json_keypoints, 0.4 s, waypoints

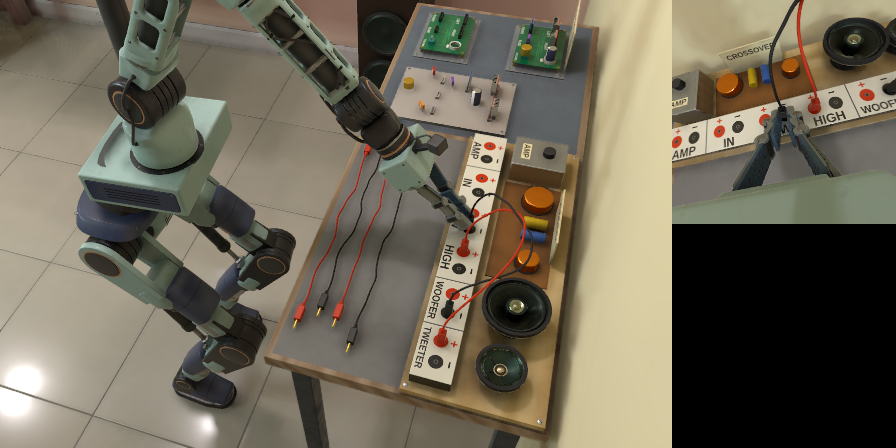R 630 -71 918, 66 -7 -75, -8 -100 2, 11. Base. Camera 630 -831 1801, -19 61 -77, 97 24 -5
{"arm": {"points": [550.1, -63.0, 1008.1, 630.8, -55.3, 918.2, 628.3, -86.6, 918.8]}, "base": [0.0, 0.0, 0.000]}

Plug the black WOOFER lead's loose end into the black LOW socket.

{"arm": {"points": [548.4, -63.2, 990.4, 626.0, -60.0, 898.4, 624.4, -79.9, 898.6]}, "base": [0.2, -0.2, 0.000]}
